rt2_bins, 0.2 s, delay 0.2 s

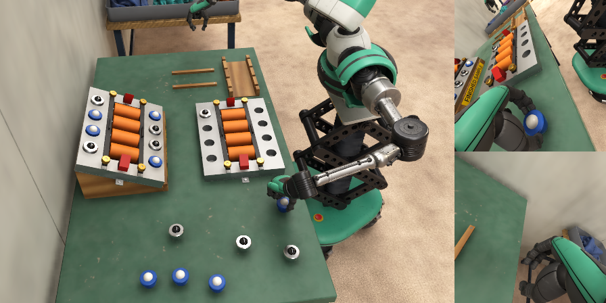R 583 -441 140, 0 0 -100, 96 -27 0, 27, tips 14 25 124, 24 68 126, 6 67 126, -10 40 65, -21 39 59. L 384 504 31, 0 0 -100, -26 97 0, 40, tips 15 -19 124, 23 -73 125, 6 -73 125, -10 -40 65, -21 -39 58. Base. Camera 657 1311 1061, -8 -71 -70, -99 12 0

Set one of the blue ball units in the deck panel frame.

0 128 128 128 128 128 128 183 128 128 128 128 128 128 128 128 128 128 128 128 128 128 128 130 107 150 128 128 128 192 128 128 128 128 129 128 128 128 128 128 128 127 128 128 127 128 128 128
